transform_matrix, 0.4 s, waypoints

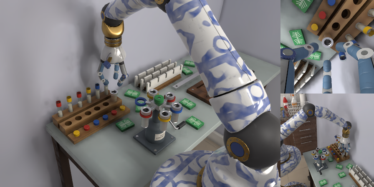R 609 -115 132, 0 0 -100, 99 10 0, 40, tips 0 -28 147, 24 14 147, -24 14 146. Base. Camera -12 408 653, 55 -60 -58, -71 -70 5
matrix: -0.104 0.995 0.000 0.609 0.995 0.104 -0.004 -0.115 -0.004 -0.001 -1.000 0.132; gripper: 0.040; thumb: 0.000 -0.028 0.147; index: 0.024 0.014 0.147; middle: -0.024 0.014 0.146
base: 0.000 0.000 0.000

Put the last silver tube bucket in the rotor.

matrix: -0.104 0.995 0.003 0.610 0.995 0.104 -0.006 -0.115 -0.007 0.003 -1.000 0.078; index: 0.025 0.014 0.147; middle: -0.024 0.014 0.147
